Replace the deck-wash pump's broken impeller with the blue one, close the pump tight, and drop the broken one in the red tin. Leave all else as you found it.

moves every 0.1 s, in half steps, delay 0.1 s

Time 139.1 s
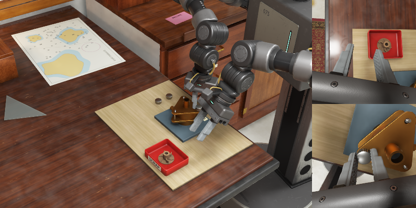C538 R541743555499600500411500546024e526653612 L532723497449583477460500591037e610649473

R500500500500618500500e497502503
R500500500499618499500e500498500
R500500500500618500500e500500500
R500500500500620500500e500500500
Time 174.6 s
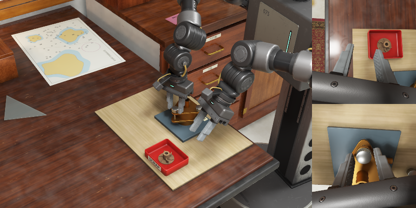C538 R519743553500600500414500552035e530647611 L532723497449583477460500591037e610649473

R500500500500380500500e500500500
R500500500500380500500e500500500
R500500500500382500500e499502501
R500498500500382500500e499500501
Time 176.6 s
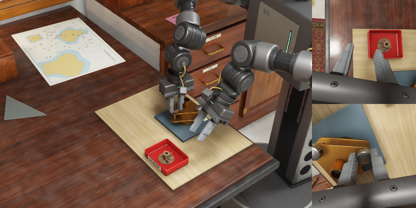C538 R519743553500600500405500470024e527652611 L532723497449583477460500591037e610649473

R501502501500618500500
R501500501500618500500e493512505
R501500501500620500500e497504503
R501502501500620500500e499502501
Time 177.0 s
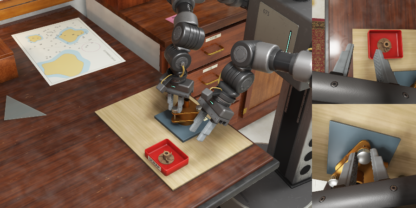C538 R519743553500600500416500554024e524656612 L532723497449583477460500591037e610649473

R501502501500620500500e499502501
R501502501500618500500e501496501
R503502500500620500500e501496501
R503500500500620500500e499502501
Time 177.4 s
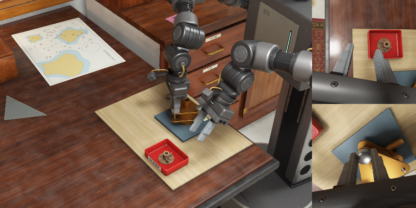C538 R519743553500600500489500599024e524656612 L532723497449583477460500591037e610649473

R503500500500618500500e500498503
R503500500499618499500e500498500
R503502500499620499500e499500501
R503502500499620499500e497504500
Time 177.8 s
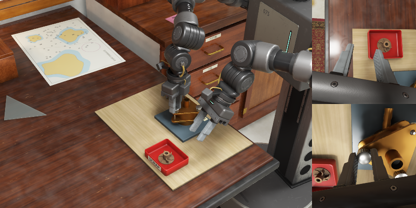C538 R519743553500600500570500571024e524656612 L532723497449583477460500591037e610650473

R503500500500618500500e499502501
R501500499500616500500e499506499
R501500499500618500500e500502500
R501500499500618500500e501496501
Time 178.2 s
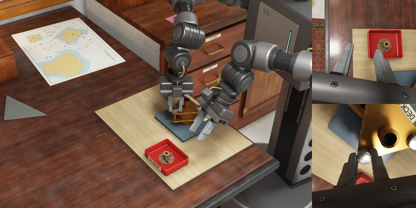C538 R519743553500600500600500491024e524657612 L532723497449583477460500591037e610649473

R501502499500618500500e499502501
R501502499500602500511
R500500500500522500500
R500500500500432500500e507482501
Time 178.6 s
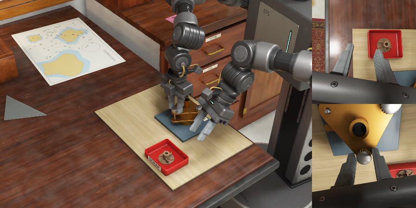C538 R520743553500600500567500425035e524658612 L532723497449583477460500591037e610649473

R500500500500390500500
R500498500500382500500
R500500500500382500500e514472499
R499500501499382499500
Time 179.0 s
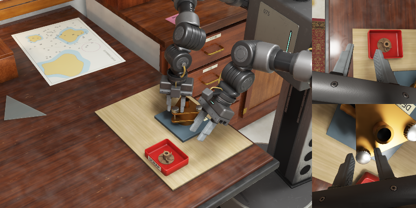C538 R520743553500600500600500495035e526654612 L532723497449583477460500591037e610649473

R500498500500382500500
R501498501500382500500
R500500500499382501500e508486500
R500500500500382500500e500498503
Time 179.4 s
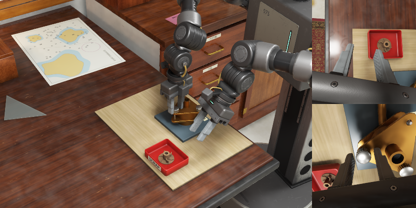C538 R520743553500600500567500574035e529648611 L532723497449583477460500591037e610649473

R499500501500380500500e499500501
R500500500500380500500e499500501
R500500500500382500500e499502501
R500500500500380500500e501498501
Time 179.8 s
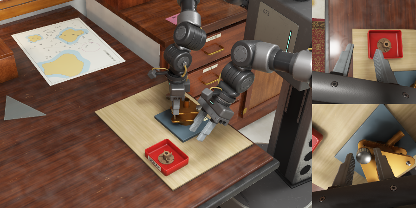C538 R519743553500600500485500599035e529648611 L532723497449583477460500591037e610649473

R500500500500382500500e501498501
R500498500500382500500e499500501
R500500500500382500500e499500501
R500500500500382500500e499500501
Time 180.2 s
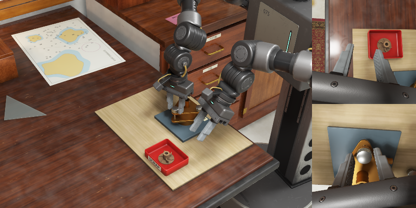C538 R519743553500600500414500551035e530648611 L532723497449583477460500591037e610649473

R500500500500382500500e501498501
R500498500500382500500e500498503
R500498500500380500500e499500501
R500500500500382500500e499500501
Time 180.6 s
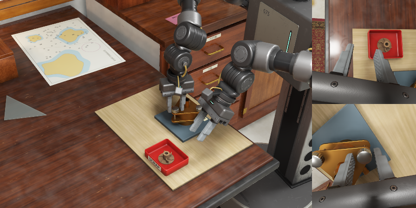C538 R519743553500600500406500466035e530648611 L532723497449583477460500591037e610650473

R500500500500382500500e499502501
R501500501500382500500
R501500501500380500500
R500500500500398500480
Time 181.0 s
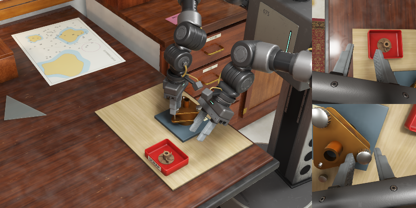C538 R519743553500600500467500406035e530647611 L532723497449583477460500591037e610650473

R500500500500480500500
R500500500500568500500
R499500501499612499500
R499500501499620499500
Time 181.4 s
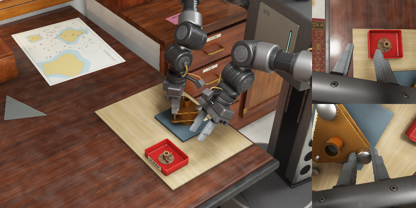C538 R520743553500600500464500407025e531646610 L532723497449583477460500591037e610649473

R499500501500618500500
R499500501500620500500
R500500503500620500500
R500500503500620500500
